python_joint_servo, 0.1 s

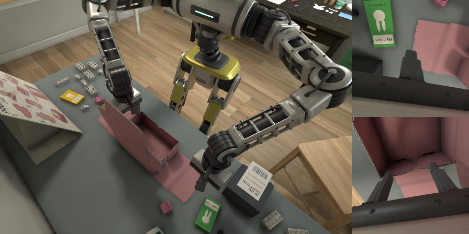R joints 97 18 -119 85 101 -64 -20, 470 -76 81, -1 0 -100, 99 -13 -1, 72. L joints 95 48 -118 85 91 -59 28, 521 291 74, 15 -2 -99, -17 -99 0, 0. Torso joints 412. Base. Camera 764 325 699, -52 -33 -79, -58 81 5
right.servo_j([1.694, 0.320, -2.078, 1.485, 1.760, -1.123, -0.356])
right.gripper.move(0.072)
left.servo_j([1.653, 0.838, -2.053, 1.484, 1.591, -1.021, 0.481])
left.gripper.move(0.000)
torso.move(0.412)
base.move(0.000, 0.000, 0.000)

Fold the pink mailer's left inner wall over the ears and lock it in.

right.servo_j([1.682, 0.316, -2.087, 1.482, 1.750, -1.110, -0.351])
left.servo_j([1.625, 0.829, -2.044, 1.422, 1.593, -0.995, 0.481])
